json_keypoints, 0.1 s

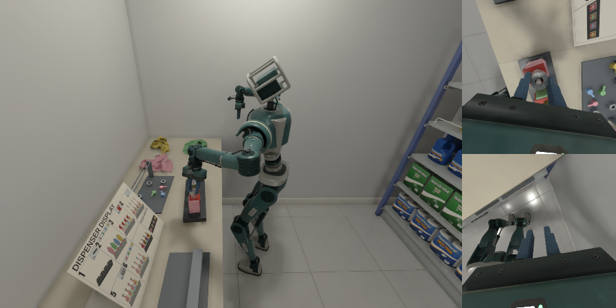R 333 -333 281, 0 0 -100, 18 -98 0, 22. L 261 483 178, 0 20 -98, 100 0 0, 32. Base. Camera -207 1205 883, 31 -81 -50, -93 -38 4
{"right": {"points": [332.0, -333.3, 401.4, 328.8, -312.5, 281.5, 336.2, -353.3, 281.4]}, "left": {"points": [260.8, 459.3, 296.0, 287.4, 483.4, 178.6, 235.0, 483.1, 178.3]}, "base": [0.0, 0.0, 0.000]}

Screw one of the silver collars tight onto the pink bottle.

{"left": {"points": [260.7, 459.5, 295.1, 284.3, 483.5, 177.6, 238.0, 483.3, 177.4]}, "base": [0.0, -0.1, 0.000]}
